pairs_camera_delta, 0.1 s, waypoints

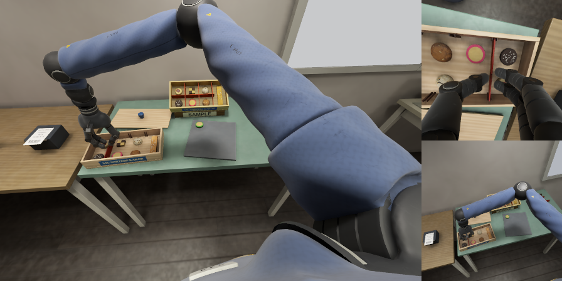R -483 9 771, -10 69 72, -98 6 -19, 10, tips 0 -17 177, 15 15 178, -15 15 178. Base. Camera 631, 0 -69 -72

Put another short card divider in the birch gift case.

position x=+70 y=-35 z=-8 grip=+1 thumb thumb_x=+0 thumb_y=-1 thumb_z=+0 index index_x=+0 index_y=+1 index_z=+0 middle middle_x=+0 middle_y=+1 middle_z=+0 | base forward=+0 left=+0 turn_left=+0.0
